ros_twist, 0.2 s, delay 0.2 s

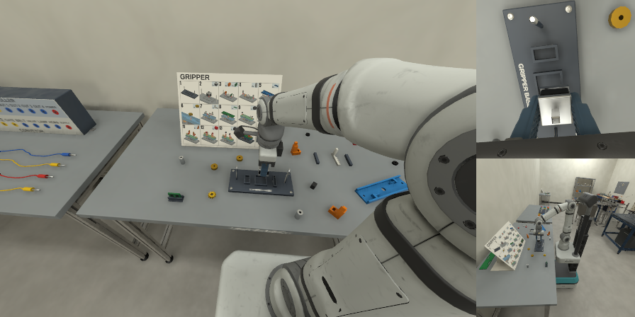R 384 100 76, 1 0 -100, 100 -3 1, 35. Base. Camera 2 157 524, 68 6 -73, 8 -100 0

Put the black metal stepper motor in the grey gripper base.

twist: {linear: {x: -0.002, y: 0.001, z: -0.029}, angular: {x: -0.01, y: 0.00, z: 0.02}}
gripper: {position: 0.024}
cmd_vel: {linear: {x: 0.000, y: 0.000}, angular: {z: 0.00}}
